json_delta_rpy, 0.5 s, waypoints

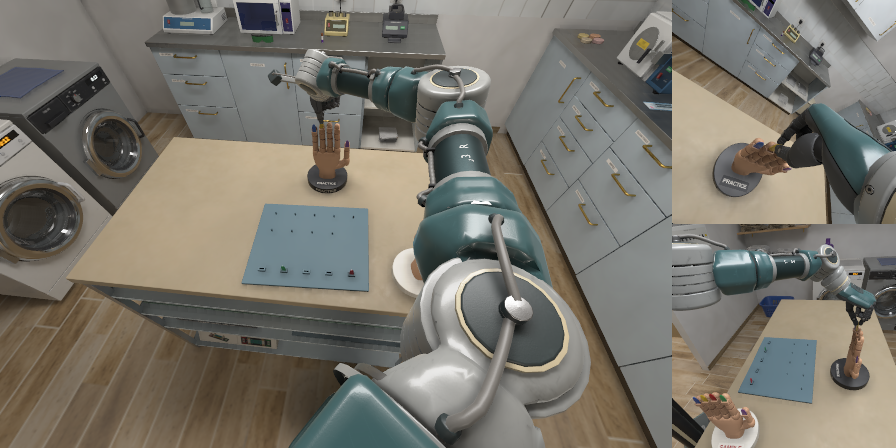R 641 -572 258, 6 -8 -99, 57 -82 10, 0, tips 15 41 124, 17 55 125, 6 45 63, -10 43 56, -22 42 51. Base. Camera 105 -61 715, 41 -44 -80, -73 -68 0

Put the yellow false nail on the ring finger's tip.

{"arm": {"position": {"x": -0.6, "y": 0.8, "z": -8.1}, "rotation": {"roll": 0.1, "pitch": 0.0, "yaw": 0.0}, "thumb": {"thumb_x": 1.6, "thumb_y": 9.2, "thumb_z": -3.1}, "index": {"index_x": 1.3, "index_y": -9.0, "index_z": -3.2}, "middle": {"middle_x": 0.0, "middle_y": 0.0, "middle_z": -0.2}, "ring": {"ring_x": -0.4, "ring_y": -0.4, "ring_z": -0.5}, "little": {"little_x": 0.6, "little_y": -0.8, "little_z": 0.1}}}
